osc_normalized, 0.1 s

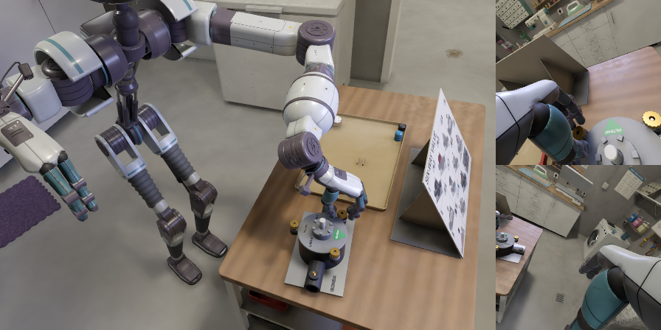R 496 -455 1293, 0 0 -100, 100 0 0, 119, tips 21 -14 152, 30 130 154, 6 130 155. L 811 55 920, -1 -3 -100, -76 -65 2, 30, tips 22 -33 153, 34 -83 154, 9 -83 154. Base. Camera 1124 -569 1795, -52 49 -69, 76 64 -12

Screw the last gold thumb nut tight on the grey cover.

[0.000, 0.000, 0.000, 0.000, 0.000, 0.000, -1.00, 0.000, 0.000, 0.000, 0.000, 0.000, 0.000, 0.000, 0.000, 0.000, -0.008, -0.004, -0.006, -0.007, 0.014, 0.319, 0.50, 0.000, 0.000, 0.000, 0.000, 0.000, 0.000, 0.000, 0.000, 0.000, 0.000, 0.000, 0.000]
